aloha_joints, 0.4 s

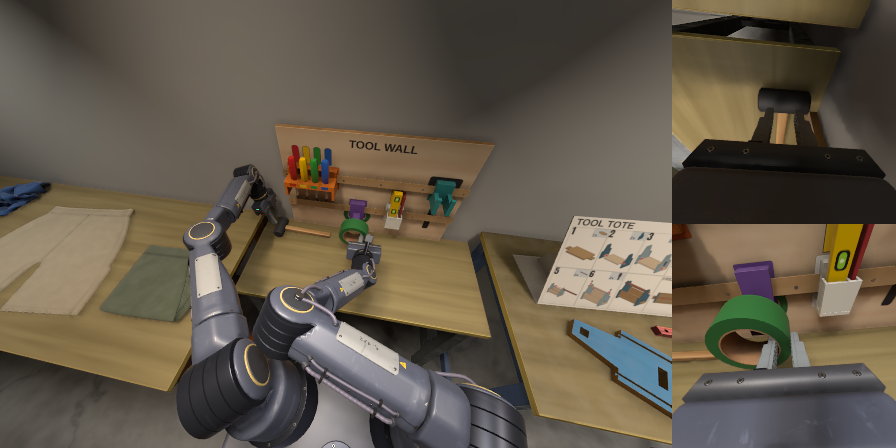R joints -73 98 -57 108 28 -33 46, 575 -6 879, 94 -1 -34, -1 -100 0, 18. L joints 35 81 70 28 108 -88 -99, 645 380 839, 0 -29 -96, 100 -1 1, 29. Torso joints 537. Base. Camera 51 16 1548, 64 11 -76, 17 -99 0
[0.611, 1.406, 1.226, 0.493, 1.893, -1.544, -1.729, 0.27, -1.279, 1.704, -1.002, 1.880, 0.494, -0.569, 0.804, 0.16, 0.537, 0.000, 0.000, 0.000]

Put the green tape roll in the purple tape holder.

[0.608, 1.418, 1.224, 0.485, 1.892, -1.537, -1.733, 0.81, -1.176, 1.707, -1.039, 1.747, 0.467, -0.529, 0.774, 0.00, 0.537, 0.000, 0.000, 0.000]
